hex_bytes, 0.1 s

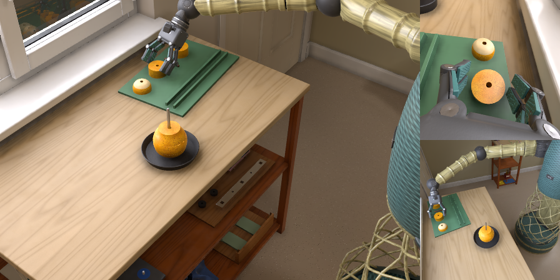R -182 1148 1640, -51 70 -51, -70 1 71, 84. Camera 1195, 0 67 74, 100 0 0

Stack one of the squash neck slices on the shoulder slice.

800800800800800800400
